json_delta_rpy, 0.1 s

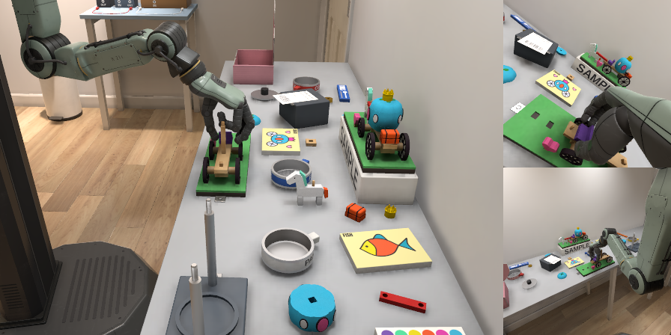R 502 -181 79, 0 0 -100, 97 -24 0, 39, tips 20 26 149, 31 84 150, 8 84 150, -13 49 77. Base. Camera 382 -1191 558, 15 86 -49, 98 -17 0

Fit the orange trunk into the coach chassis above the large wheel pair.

{"arm": {"grip": 0.33, "thumb": {"thumb_x": 0.2, "thumb_y": 1.2, "thumb_z": 0.1}, "ring": {"ring_x": 0.0, "ring_y": -0.1, "ring_z": 1.4}}}
